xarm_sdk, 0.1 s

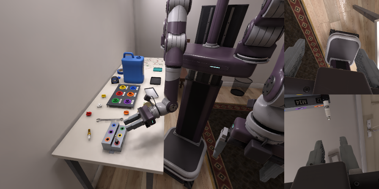R 508 -175 142, 80 -54 -26, 56 83 1, 30. L 510 222 249, 0 0 -100, 0 -100 0, 94. Base. Camera 795 121 589, -67 -49 -56, -58 82 -2
right.set_servo_cartesian([508.5, -174.9, 142.1, 178.7, 75.2, 144.4])
right.set_gripper_position(272)
left.set_servo_cartesian([509.6, 222.3, 249.4, 179.9, 0.2, 0.0])
left.set_gripper_position(850)
base.move(0.0, 0.0, 0.0)

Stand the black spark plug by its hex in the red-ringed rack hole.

right.set_servo_cartesian([508.5, -174.6, 154.2, 179.1, 75.5, 144.4])
left.set_servo_cartesian([510.0, 222.0, 249.3, 180.0, 0.1, 0.0])
base.move(0.0, 0.1, 0.0)
